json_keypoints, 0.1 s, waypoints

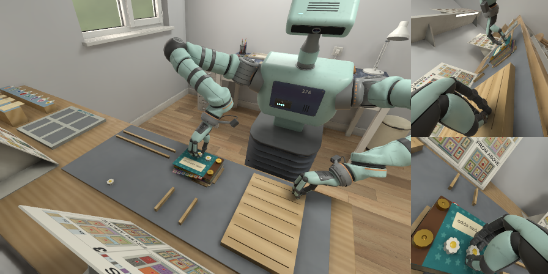R 482 -240 878, 0 -1 -100, 92 -39 0, 14, tips 13 25 104, 20 50 105, 6 52 105. L 480 97 858, 24 -34 -91, -51 76 -41, 0, tips 12 -37 100, 20 -40 103, 3 -36 103. Base. Camera 957 35 1345, -72 -38 -58, -48 88 2
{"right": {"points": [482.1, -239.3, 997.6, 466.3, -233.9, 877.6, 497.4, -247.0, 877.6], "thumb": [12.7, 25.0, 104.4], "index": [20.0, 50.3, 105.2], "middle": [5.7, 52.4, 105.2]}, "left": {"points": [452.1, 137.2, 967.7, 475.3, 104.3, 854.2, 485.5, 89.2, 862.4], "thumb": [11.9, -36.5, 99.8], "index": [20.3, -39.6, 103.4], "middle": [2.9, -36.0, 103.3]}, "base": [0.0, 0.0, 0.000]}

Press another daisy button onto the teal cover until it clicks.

{"right": {"points": [482.2, -239.3, 992.9, 472.6, -236.4, 872.9, 491.2, -244.2, 872.9], "thumb": [12.5, 35.9, 101.4], "index": [19.2, 45.9, 103.8], "middle": [5.1, 45.7, 102.2]}, "left": {"points": [453.3, 136.4, 964.3, 476.0, 103.5, 850.7, 486.1, 88.3, 858.9], "thumb": [8.1, -33.9, 100.4], "index": [20.3, -39.4, 102.9], "middle": [1.0, -41.7, 106.6]}, "base": [0.5, -0.1, 0.000]}
